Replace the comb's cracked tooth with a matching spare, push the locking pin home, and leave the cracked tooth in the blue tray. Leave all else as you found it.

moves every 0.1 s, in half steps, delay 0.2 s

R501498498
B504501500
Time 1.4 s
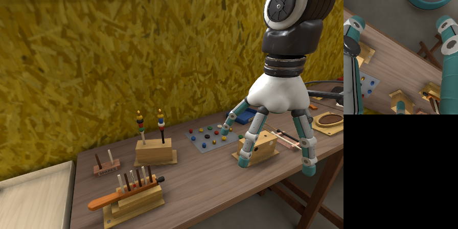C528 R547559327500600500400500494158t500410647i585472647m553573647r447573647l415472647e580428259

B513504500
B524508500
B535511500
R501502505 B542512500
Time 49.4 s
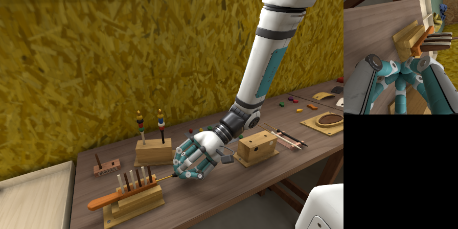C528 R498594340420550465448473581003t500490641i509496641m504507641r493508641l489496642e560466330

hold
Rt500514490i477508480m487481481r515482480l524509478
Rt500511492i481507484m489484485r513485485l520508483
R496498495t500488507i507498507m508509508r495510507l491498506
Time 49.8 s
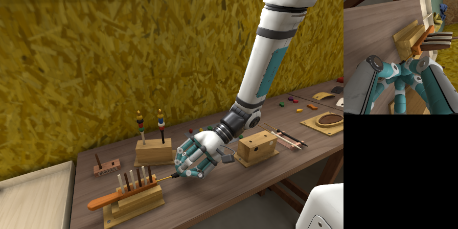C528 R499594341420550466448473581000t500492640i508497640m503505639r494506640l491496641e560466330

R492496493i506498506m508509507l491498505
R489494491
R486496492i499501502
R485498491i497501501m501502501l496499502
R483500490t500499500i496502500l496499502
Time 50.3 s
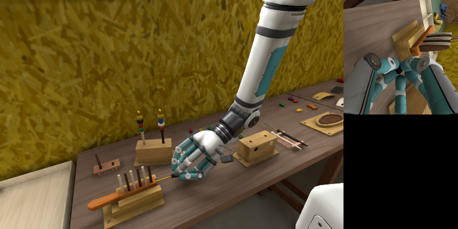C528 R498593340421550466448473581019t500481646i513495646m510513646r490514646l485495644e559466329

R487500490i495502500l495499503
R492500493i495502500
Ri494502502
Rt500504498i489503499m497495497r504495497l500500501
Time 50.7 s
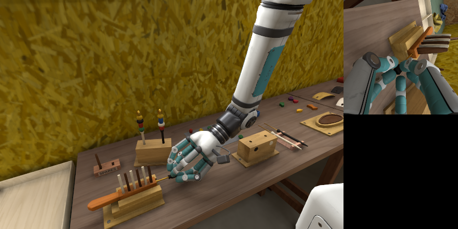C528 R496593339421551466448473581022t500480647i510497647m511515647r489515647l485495643e558465328

Rt500506497i492502494m495493496r505493496l502501499
Ri493502492
hold
hold
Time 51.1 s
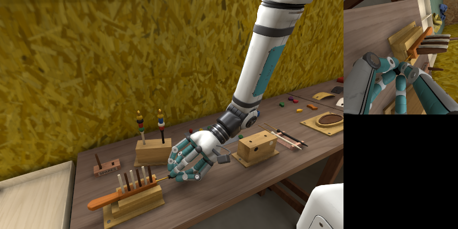C528 R496593339421550466448473581018t500481646i506498650m510513646r490514646l484496644e558465328

Rt500501500
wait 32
Rt500499500i497501497m500499499r500500499l502500500
R496500495t500497501i505499499m502503501r498503501l499500502
R496502495t500496502i511497501m504505502r496505503l497499503
R494502494t500496502i512497501m504505502r495505503
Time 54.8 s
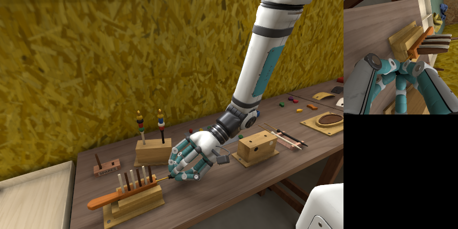C528 R495593339421550466448473581011t500484644i507497645m507510644r493511644l484495643e558465328

R493504491m503504502l496498504
R493504491r498502501l495498505
R493504491i502499501l493498506
R492504493l492497506
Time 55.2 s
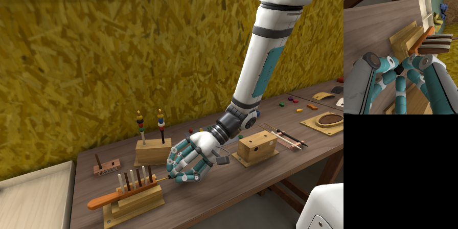C528 R495593339421551466448473581022t500480646i517494646m511515646r489515646l485495643e557466328

Rl490496506
Rl493497504
Rl500500499
Rl503501498
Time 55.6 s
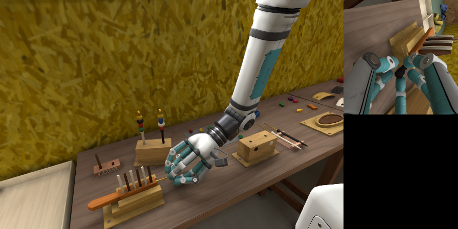C528 R494594338421550465448473581024t500480647i519494647m512516647r488516647l478493649e556466329

hold
Rl502501499
hold
hold
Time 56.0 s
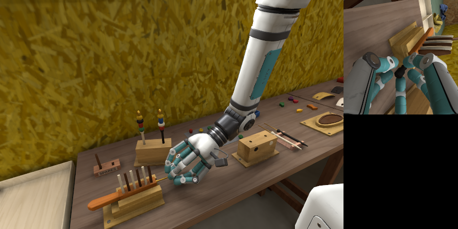C528 R494594338421550465448473581024t500480647i519494647m512516647r488516647l480494647e557467329

R503498499
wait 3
R499500497t500503500i497501500m498498500r502498500l503501500
R498500496t500505500i495502500m497496500r503496500l506502500
Rt500505500i495502500
Rt500505500i495502500m497496500r503496500l506502500
Rt500505500i494502500m497495500r503496500l506502500
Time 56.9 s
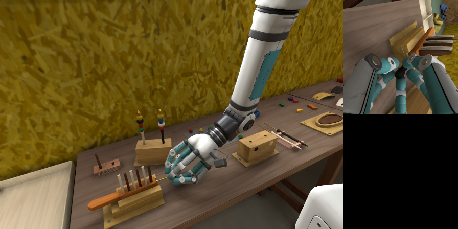C528 R494595338421550465448473581018t500483647i516495647m510514647r490514647l484495647e556467329

Rt500505500i494502500m500499500r503496500l502501499
Rt500501500i498501499m499498499r501498500l503501499
Rt500512492i481506487m488484488r511485488l520506487
Rt500523483i467511472m479471473r520473473l535511472
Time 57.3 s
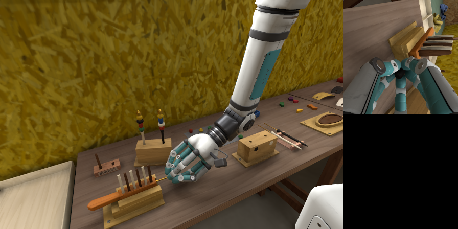C528 R494594338421550465448473581012t500487648i513496649m509513648r491511648l486496648e556467329

Rt500530474i459513458m474465459r525466458l543513457
Rt500529476i460513460m476466461r525467461l541513459
Rr524468462l540513461
Ri461514461m477466462l539513461
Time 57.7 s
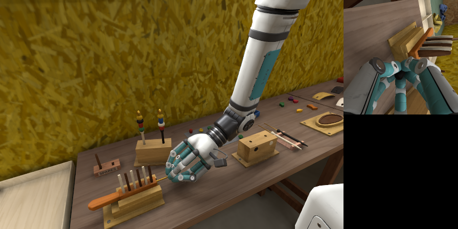C528 R494594338420550465448473581008t500489645i511496646m507511646r493509646l489496647e556467329

R496498495
R486498492
R477498488
R468498483
R468500483t500528478i462514462m478465463
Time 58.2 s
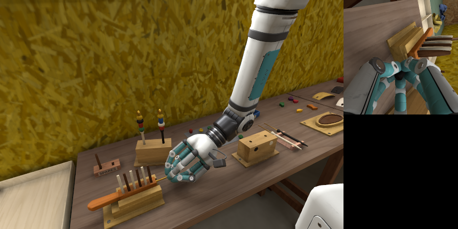C528 R493594338420550465448473581007t500489645i511496646m506511646r492509646l489497646e556467328

R473500486
R483498490
hold
hold
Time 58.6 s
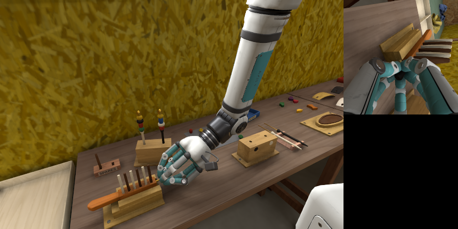C528 R487594336420550465448473581007t500489645i511496646m507511646r492509646l489497646e552467327

hold
R494500494
R491500492
R488500493
R488500493
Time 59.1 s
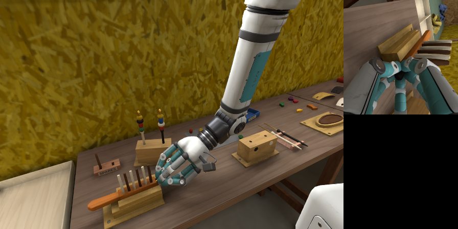C528 R486594335420550465448473581007t500489645i511496646m506511646r492509646l489496646e551467326

R488500493i462515462m479465463r525468462
hold
hold
R498498496t500515490i478509483m488479484r515481483l523508483
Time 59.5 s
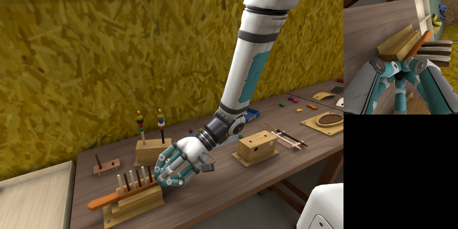C528 R486594335420550465448473581007t500489645i511496646m507511646r492509646l489497646e551467326

R504498498t500499500i499500500m499500500r500499500l501500500
R504498498i501500500m500501500r499500500l499500500
hold
R504498498t500500499i500500499m500500499r500500499l500500499
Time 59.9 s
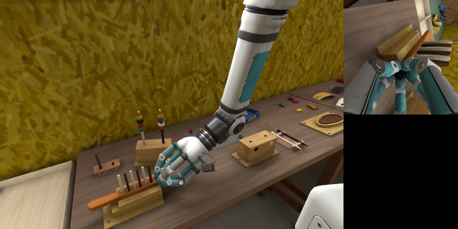C528 R486594335421550465448473581010t500488646i512495647m507512646r492510647l488496647e551467326

R505498499t500500499i500500499m500500499r500500499
R506498501t500497499i503499499m502502499r499502499l498499499
R506498501m502502500r499503499l498499499
Rt500497500m502502500l497499499
Rt500499500i502499500m501501500
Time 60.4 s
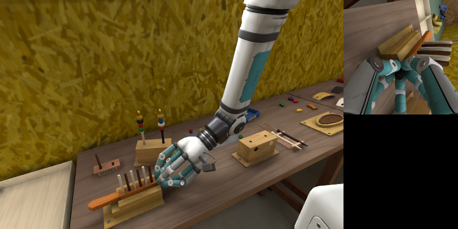C528 R486594335421550465448473581014t500486645i514495646m508514646r490512646l486495647e551467326

Rt500499501m501500500r499501501
Ri501500501l499500501
Rt500498502m501500501r500501501
hold
R504498498t500502501i498501500m499498501r502498500l503501500
R505498499t500505500i495502500m497496500r503496500l505502500
Rt500506500m497495500l505502500
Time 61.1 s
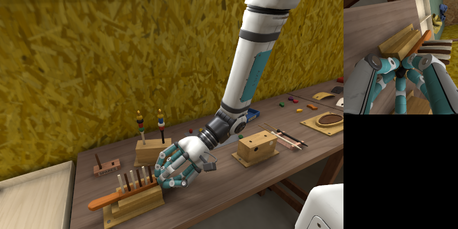C528 R487594335421550465448473581020t500482646i517494647m511515646r489515647l483494647e552467327

Rt500506500i495502500m497495500r503496500l506502500
Rt500506499i500501499m500499499r503495499l504501499
Rt500506496i491503494m494491494r505493495l510503494
Rt500518487i474509481m483477480r515479481l526508480
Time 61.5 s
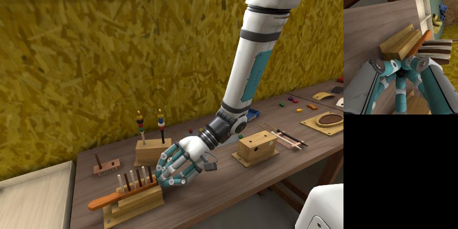C528 R487594335421550465448473581014t500487647i514495647m509513648r491512647l486496647e552467327

Rt500523483i467511474m479471473r519473474l532510473
Rt500523483i467511474m479471472r520473474l532510473
Rt500525481i465512470m478468468r522471469l535511469
Rt500528478i463513466m476466464r524469465l537512464
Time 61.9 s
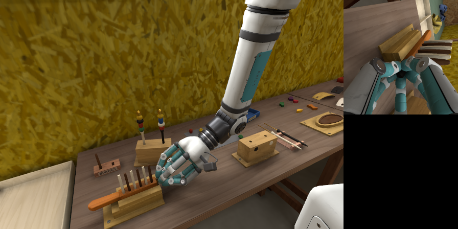C528 R487594335421550465448473581009t500489646i512495646m508512646r493510646l489497646e552467327

Rt500529476i462514463m476465461r524468462l538513461
Rl538513462
R501498498i462514464
R498498496
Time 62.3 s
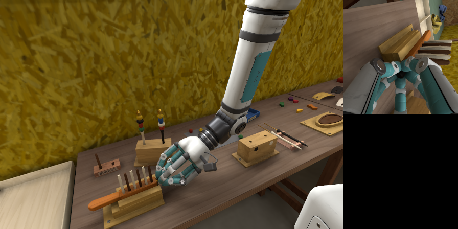C528 R487594335420549465448473581008t500490645i511495645m508512646r493509646l489497646e552467327

R491500495t500526480i465513468m478467466r524470466l536512466
R488500493t500527479i464513467m477466465r524470465l537512465
R488500493t500528477i463514464m477465462r525469462l538513462
hold
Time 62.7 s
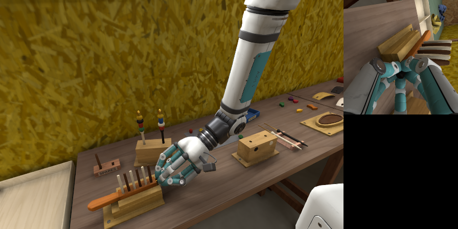C528 R486594335420549465448473581008t500490645i511495645m508512646r492509646l489497646e551467327

hold
R499500497t500515490i478508485m486480484r515482484l522507484
R504498500t500500501i499500500m500499500r500499500l501500500
R504498500t500499500i501500500m500501500r500501500l499500500
hold
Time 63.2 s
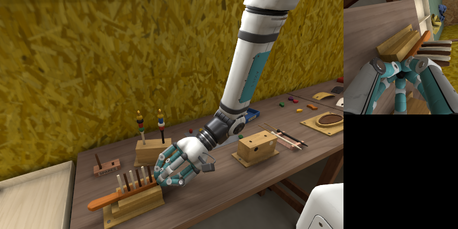C528 R486594335420549465448473581008t500490645i511495645m508512646r492509646l489497646e551467326

R503498499t500500499i500500499m500500499r500500499l500500499
R505496499t500500499i500500499m500500499r500500499l500500499
R511494502t500495499i504499499m503503499r498503499l496499499
R516492505t500489500i509498500m506507500r495508500l491497499
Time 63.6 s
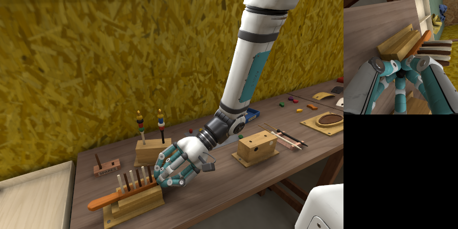C528 R486594335421550465448473581013t500487646i514495646m509514646r491511646l487496647e551467326

R524488507t500486500i513497501m508510500r493512500l486496499
R532484509t500487501i513496502m508510501r493511501l487496501
R538474514t500488501i512496501m507509501r493510501l488496501
R544468517t500489501i512496501m507509501r493509501l489496501
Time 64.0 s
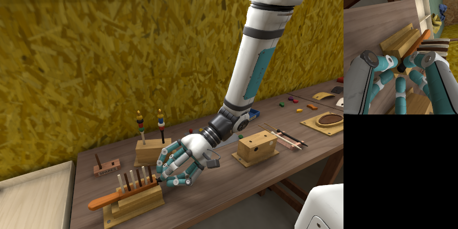C528 R490593337421550466448473581033t500476646i523492646m514521646r486519646l478493645e553466327

R544466517t500489500i511497500m507509500r493509500l490496500
R539470516i507498500m504506500
R529478510m502503500
R518486506r499502500
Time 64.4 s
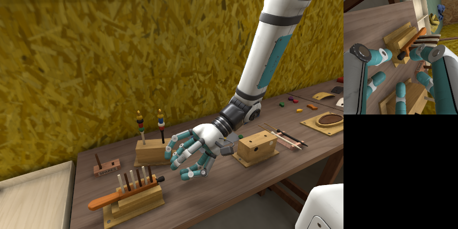C528 R499586341421550466448473581059t500462647i536488647m522531647r478530647l465489646e560461326

R509492501
hold
hold
hold
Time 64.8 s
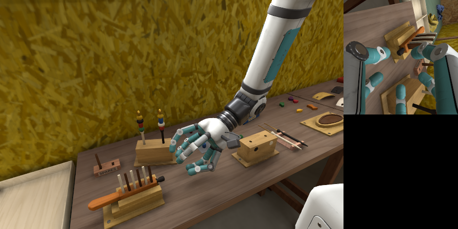C528 R502584342421550466448473581064t500460646i538488647m523533647r476532647l463487646e563459326

hold
hold
R501498498
hold
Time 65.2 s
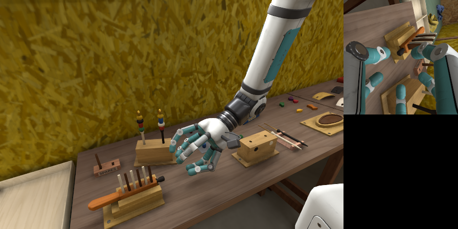C528 R502584342421550465448473581064t500460646i538488647m523533647r477532647l462487646e563459326

hold
hold
hold
hold
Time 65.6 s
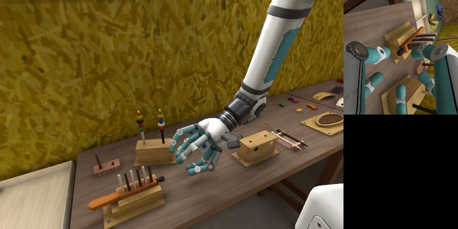C528 R502584342421550465448473581064t500460646i538488647m523533647r477532647l462487646e563459326

done
